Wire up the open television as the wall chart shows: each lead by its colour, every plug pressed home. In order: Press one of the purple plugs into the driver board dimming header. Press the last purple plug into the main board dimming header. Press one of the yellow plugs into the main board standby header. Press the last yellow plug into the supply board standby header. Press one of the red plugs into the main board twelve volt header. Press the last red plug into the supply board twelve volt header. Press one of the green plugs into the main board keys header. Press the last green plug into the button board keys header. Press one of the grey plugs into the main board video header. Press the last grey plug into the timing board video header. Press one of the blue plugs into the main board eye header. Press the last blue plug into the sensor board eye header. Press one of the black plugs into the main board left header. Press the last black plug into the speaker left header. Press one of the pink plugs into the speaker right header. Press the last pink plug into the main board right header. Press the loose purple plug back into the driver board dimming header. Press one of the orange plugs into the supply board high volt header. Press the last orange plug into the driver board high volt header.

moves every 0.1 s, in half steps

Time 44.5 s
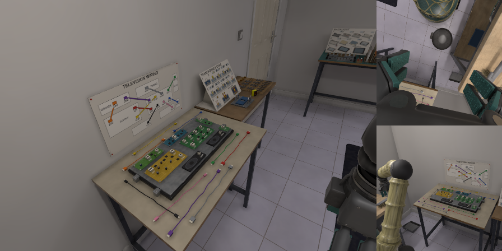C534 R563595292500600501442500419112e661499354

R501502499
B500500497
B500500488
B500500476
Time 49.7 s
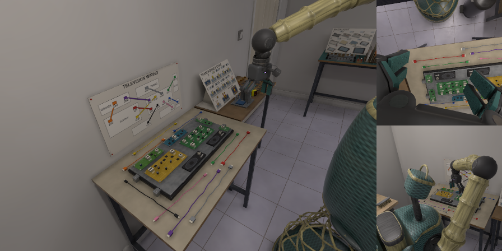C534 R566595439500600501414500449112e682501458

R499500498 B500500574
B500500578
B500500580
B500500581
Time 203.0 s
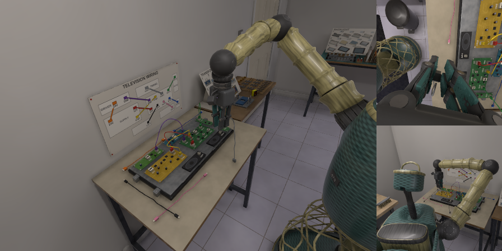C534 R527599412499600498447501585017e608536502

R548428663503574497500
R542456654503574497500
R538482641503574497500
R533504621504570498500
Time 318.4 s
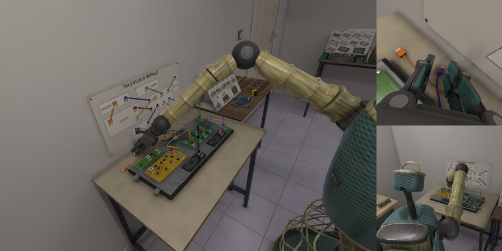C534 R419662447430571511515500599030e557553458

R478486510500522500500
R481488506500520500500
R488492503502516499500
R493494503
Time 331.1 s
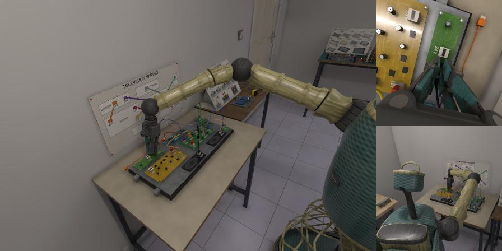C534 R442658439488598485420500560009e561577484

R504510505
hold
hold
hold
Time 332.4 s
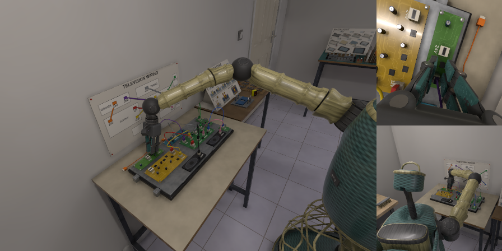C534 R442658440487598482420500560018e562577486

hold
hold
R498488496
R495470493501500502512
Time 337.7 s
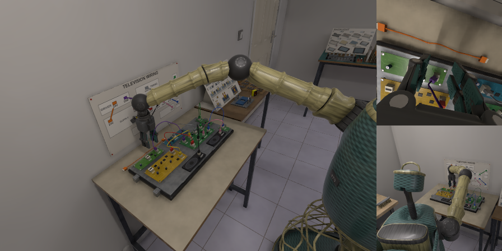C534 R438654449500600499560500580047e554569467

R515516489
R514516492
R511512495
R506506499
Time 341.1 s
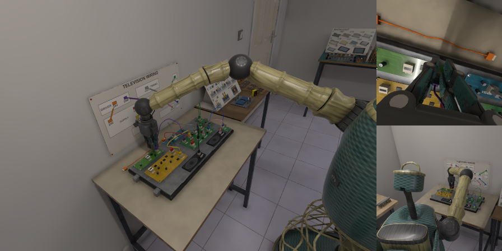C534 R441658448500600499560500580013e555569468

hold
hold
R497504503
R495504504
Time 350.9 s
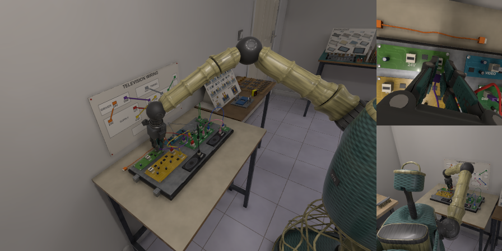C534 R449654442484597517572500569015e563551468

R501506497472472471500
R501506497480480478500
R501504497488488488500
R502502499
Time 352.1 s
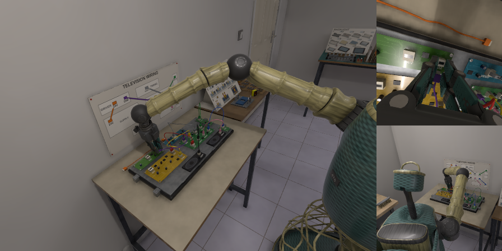C534 R447658442512598516559480578015e552567461

R495514502
R497508503
R497502503
R495500502
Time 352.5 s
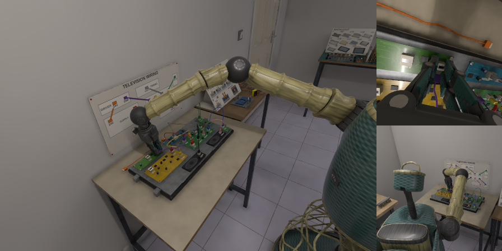C534 R446660443512598516559480578015e550569460

R495498502
hold
hold
R498500501500500500507
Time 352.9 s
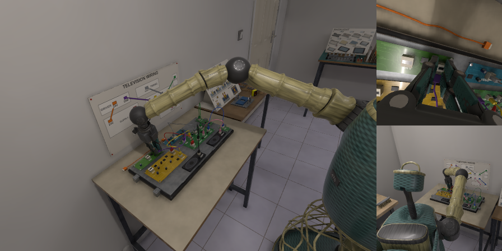C534 R445660443513598516559480578015e550569459

R497498503
R495496504501500502500
R495496504497500503500
R497496503492500508500
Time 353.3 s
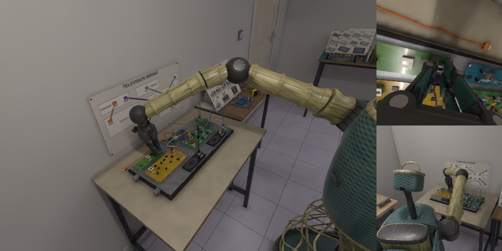C534 R444659443511598514559482579014e550570460

R498496505487500510500
R500496509485500511500
R498494510486500513500
R497496508488500512500
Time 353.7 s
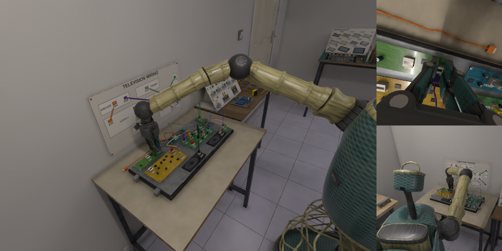C534 R444659445503600504560495580014e554568468

R498496505489500509500
R499498503493500505500
hold
hold
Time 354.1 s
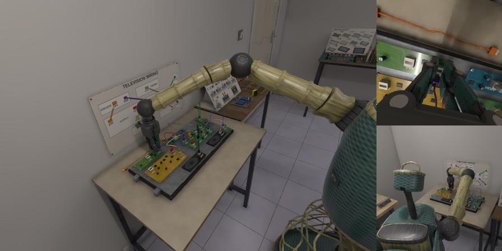C534 R444658445500600500560500580014e557568472

R498500501500500500506
hold
R497500503
R495500504
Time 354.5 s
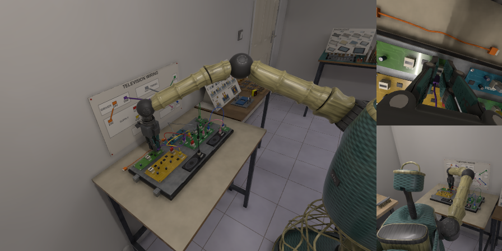C534 R444658445501600499560500580014e556569472

R493500505
R493500505
hold
R497500503
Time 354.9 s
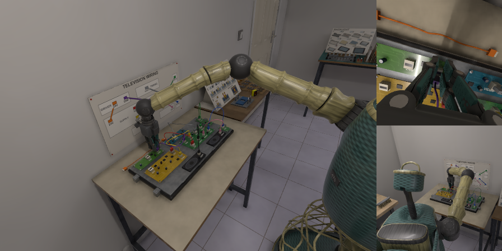C534 R443658446501600500560500580013e556569471

hold
hold
R500498500
R502494499501500502490
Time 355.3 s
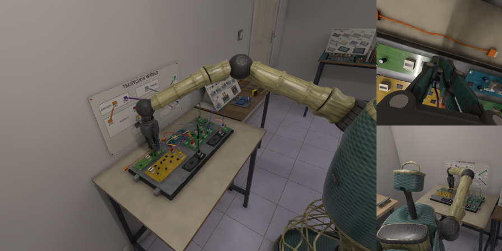C534 R443658446500600500560500580013e556569471

R502488499500500500500
R499486503498500496500
R492492506494500492500
R487500510491500491500
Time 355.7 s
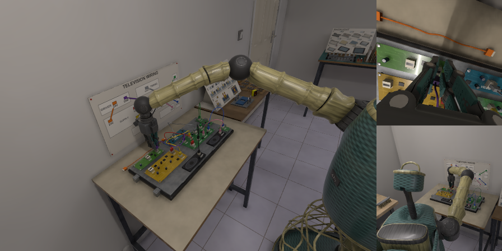C534 R442656447504600497560500580013e555570471

R489504509494500492500
R493504505495500493500
hold
R500500500499500498500
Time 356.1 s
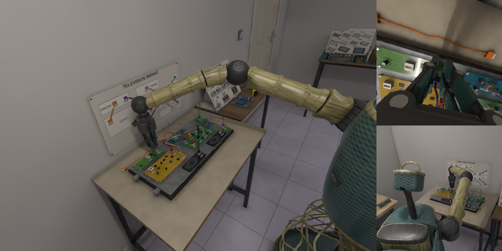C534 R440657448508599494560500580013e553575469

hold
hold
R499502498499500498500
R499506498498500496500
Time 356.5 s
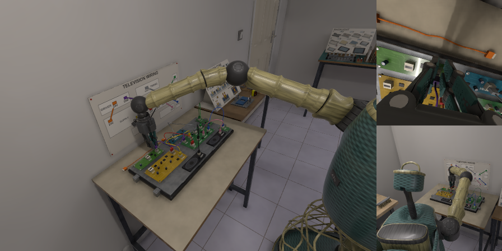C534 R440657448509599493560500580013e552576469

R497506499
R498504501
R500506500
R500508500
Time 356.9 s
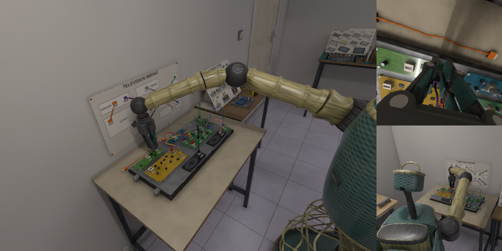C534 R440658448510599493560500580013e551577468

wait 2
R499502503
R500498504
hold
R499502503
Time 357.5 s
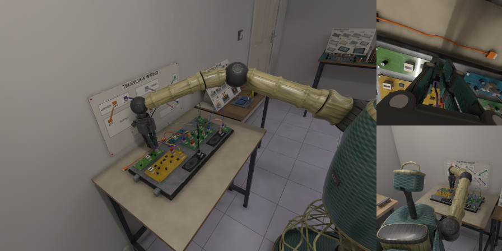C534 R440657448510599492560500580013e551577468

R499506503
R499508503
hold
hold
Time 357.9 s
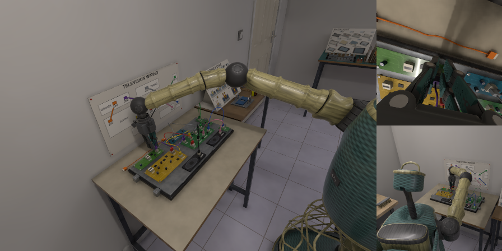C534 R440658448510599492560500580013e551578468

R501510502496500502500
R501514502495500502500
R500516500501500497500
R499518498510500493500
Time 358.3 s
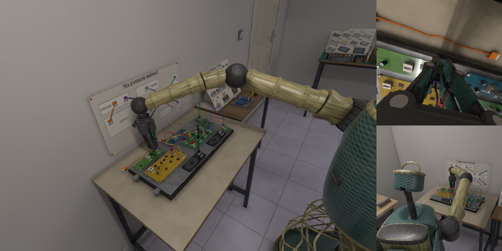C534 R440659448512599491560500580013e551579469

R498518496507500497500
R500518500499500503500
hold
hold
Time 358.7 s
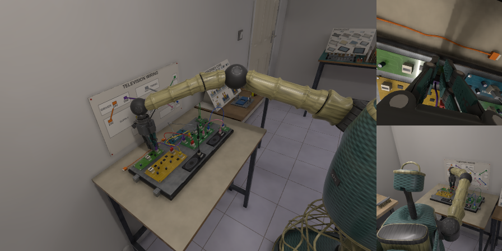C534 R440660448512599491560500580013e551580468

R500512500
R500512500501500502500
hold
hold
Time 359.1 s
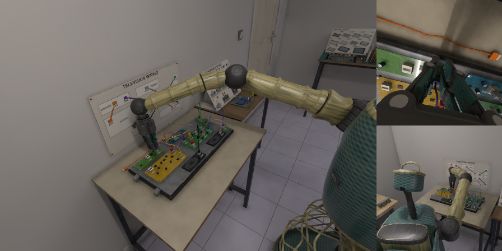C534 R440660448512599491560501580013e551580468

R500504500
R500498500
R500496500
hold
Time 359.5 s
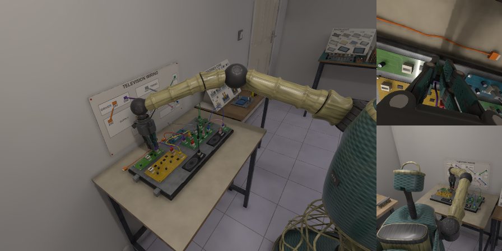C534 R440660448511599491560500580013e551579468

hold
R500496500500500500510
hold
hold
hold
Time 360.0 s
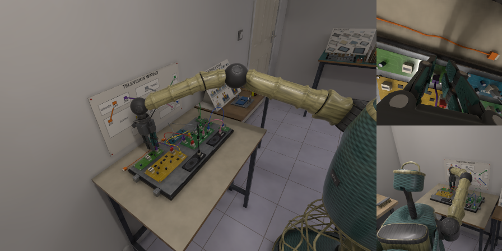C534 R440659449511599491560500580023e551579468

R498494501503500503503
R493480503506500508500
R483466505507496510508
R471460504509492511500
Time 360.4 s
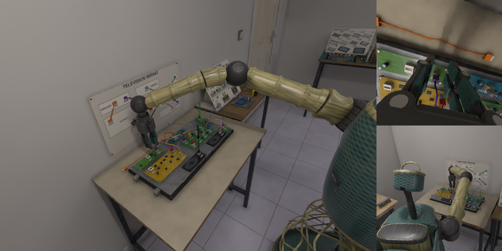C534 R439655449506600495559500581034e552576468

R462462499509488511506
R460470489507482512500
R462478478505472511500
R462486462505462511500
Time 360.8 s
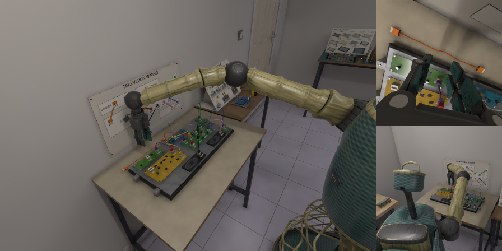C534 R430648447498600500547501588040e549575462

R458490449506454515500
R452488440505446517500
R453488442503440523500e494498481
R457498451502438530500
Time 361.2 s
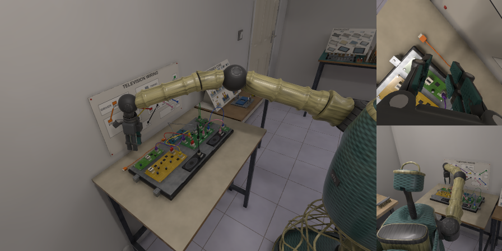C534 R420646435485599501508500600040e546576455

R462502462496438537500
R464504468491434539500
R465508470486434539500
R466510471481436537500
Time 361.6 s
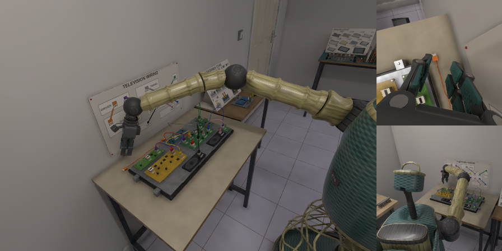C534 R412647427463591484460500592040e549580465

R469510479481444530500
R475512487481454526500
R484524488481462521500
R492542492482468519500
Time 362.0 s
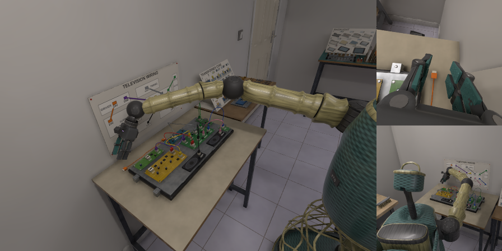C534 R406650423457579457430500571040e549597471

R496548495482476514500
R498542496485484511500
R499526498492490508500
R501510497497496503500
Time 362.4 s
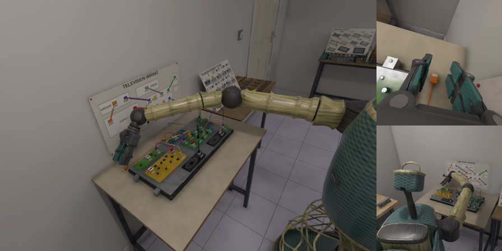C534 R405658423457571444420500561040e549609473

hold
hold
hold
R500514500500500500491
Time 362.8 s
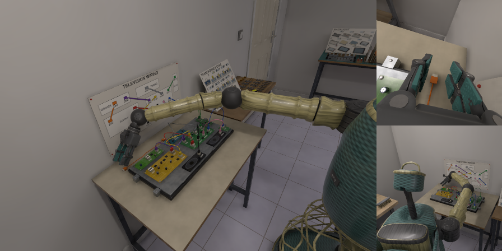C534 R405659423457571444420500560040e549610473

R501528497
R501540497
R499538498500498500500
R501530497
